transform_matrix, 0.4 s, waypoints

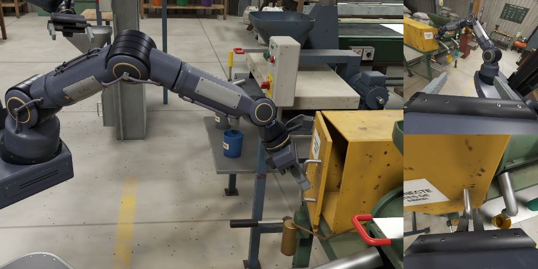R 410 -801 885, 30 -49 -82, -85 -52 0, 9. L 356 44 1124, -43 -85 -31, -90 40 15, 110. Camera -458 -1179 1427, 70 58 -42, 64 -77 2
right matrix: 0.425 -0.853 0.301 0.410 -0.696 -0.521 -0.495 -0.801 0.579 0.001 -0.815 0.885; gripper: 0.009
left matrix: -0.003 -0.903 -0.429 0.356 -0.347 0.403 -0.847 0.044 0.938 0.147 -0.314 1.124; gripper: 0.110

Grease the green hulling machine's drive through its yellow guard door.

right matrix: 0.243 -0.955 0.168 0.404 -0.783 -0.296 -0.547 -0.711 0.572 0.001 -0.820 0.884; gripper: 0.000
left matrix: -0.003 -0.904 -0.428 0.356 -0.346 0.403 -0.847 0.045 0.938 0.146 -0.314 1.124
